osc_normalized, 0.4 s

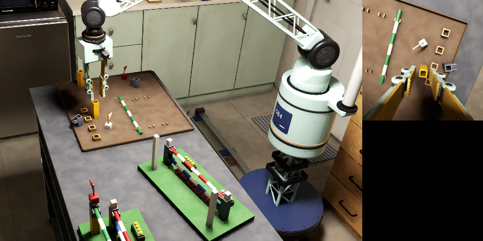R 978 -183 136, -1 1 -100, 99 17 -1, 38. Base. Camera 1380 1344 1122, -38 -72 -58, -91 41 9

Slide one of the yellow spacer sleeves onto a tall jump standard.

[0.019, -0.053, -0.055, 0.000, 0.000, 0.000, 0.57, 0.000, 0.000, 0.000]
